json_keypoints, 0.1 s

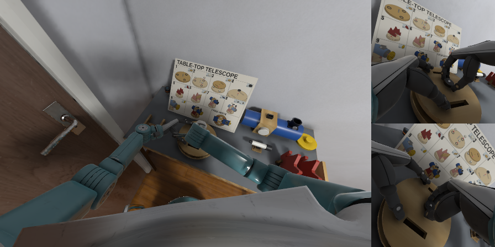R 441 -112 60, 0 0 -100, 88 -47 0, 27, tips 15 26 125, 24 68 126, 6 67 125. L 466 -65 57, -38 -81 -45, -88 46 -8, 96, tips 17 9 123, 24 -106 124, 6 -107 125. Base. Camera 129 -9 654, 55 -7 -83, -13 -99 0
{"right": {"points": [441.1, -111.8, 179.9, 420.6, -100.8, 59.9, 462.2, -122.8, 60.0], "thumb": [14.5, 25.7, 124.7], "index": [24.4, 68.4, 126.1], "middle": [6.5, 67.2, 125.4]}, "left": {"points": [511.9, 31.9, 110.6, 414.7, -38.1, 52.2, 517.1, -91.8, 61.3], "thumb": [17.1, 8.7, 122.6], "index": [23.7, -105.8, 124.3], "middle": [6.2, -106.6, 125.2]}, "base": [0.0, 0.0, 0.000]}

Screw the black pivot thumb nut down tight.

{"right": {"points": [441.8, -110.9, 179.9, 419.1, -100.6, 59.8, 465.2, -121.2, 60.0], "thumb": [14.7, 23.7, 124.7], "index": [24.4, 70.3, 126.1], "middle": [6.4, 69.2, 125.4]}, "left": {"points": [511.1, 32.4, 106.4, 413.7, -37.3, 47.9, 516.3, -90.8, 55.8], "thumb": [13.0, 7.7, 122.4], "index": [23.8, -105.9, 124.4], "middle": [2.5, -106.4, 125.3]}, "base": [0.0, 0.1, 0.000]}
